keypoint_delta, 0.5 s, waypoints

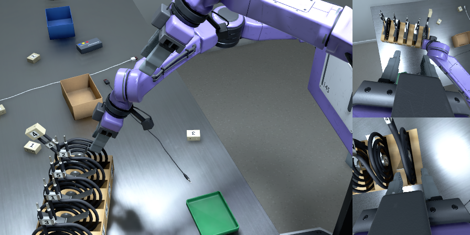R -210 888 939, -47 88 0, 1 0 100, 40. L -57 554 822, -58 81 0, 0 0 100, 44. Base. Camera 1029, 0 65 76, 100 0 0

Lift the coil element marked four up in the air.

R494514500497499500497499500 L500499500 B500500500
